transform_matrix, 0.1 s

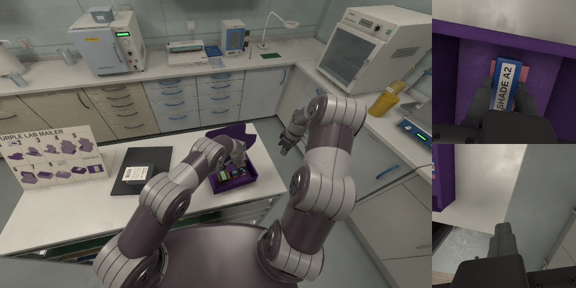R 465 -369 181, 1 0 -100, 56 -83 1, 0. L 467 -163 29, 4 -14 -99, -97 -25 -1, 33. Base. Camera 19 -8 820, 63 -4 -77, -7 -100 0
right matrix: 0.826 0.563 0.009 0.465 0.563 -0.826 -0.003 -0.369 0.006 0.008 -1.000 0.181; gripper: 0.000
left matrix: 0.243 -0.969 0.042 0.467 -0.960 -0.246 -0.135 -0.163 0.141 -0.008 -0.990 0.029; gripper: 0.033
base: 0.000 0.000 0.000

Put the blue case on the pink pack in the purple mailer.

right matrix: 0.826 0.563 0.009 0.465 0.563 -0.826 -0.004 -0.369 0.005 0.009 -1.000 0.181
left matrix: 0.243 -0.969 0.043 0.467 -0.959 -0.247 -0.136 -0.164 0.143 -0.009 -0.990 0.027; gripper: 0.051
